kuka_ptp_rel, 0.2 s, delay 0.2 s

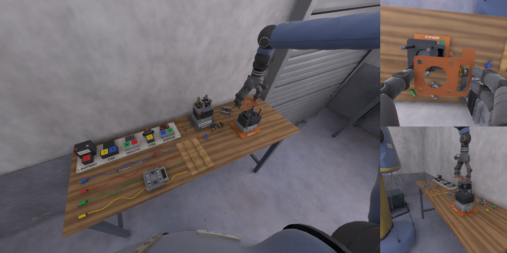R joints 111 46 -123 92 -73 15 22, 819 -406 255, -2 2 -100, -36 93 2, 110, tips 0 -68 177, 15 64 178, -15 64 178. Torso joints 771. Base. Head -4 47. Camera 136 -13 805, 67 -4 -74, -6 -100 0

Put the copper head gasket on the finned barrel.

PTP_REL {A1 -0.63, A2 0.20, A3 -0.24, A4 -1.13, A5 0.41, A6 -0.13, A7 -1.19}
GRIP(95.0)
